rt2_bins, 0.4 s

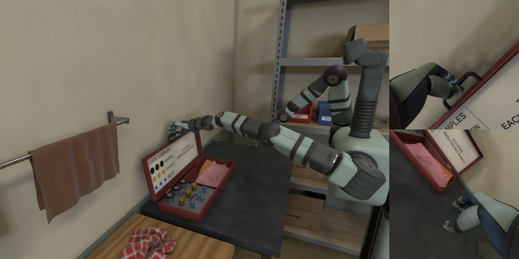R 435 -210 142, 0 0 -100, 100 2 0, 30, tips 13 18 104, 18 61 105, 3 61 105, -10 61 102. L 812 77 253, 61 2 -79, -79 -2 -61, 2, tips 13 -31 105, 18 -45 106, 4 -46 105, -11 -48 102. Base. Camera 252 991 616, 42 -86 -30, -90 -43 -2

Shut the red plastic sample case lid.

0 128 128 128 128 128 128 160 128 128 128 128 128 128 128 128 128 128 128 128 128 128 129 128 128 128 255 128 128 128 128 129 127 128 128 128 129 129 128 128 128 128
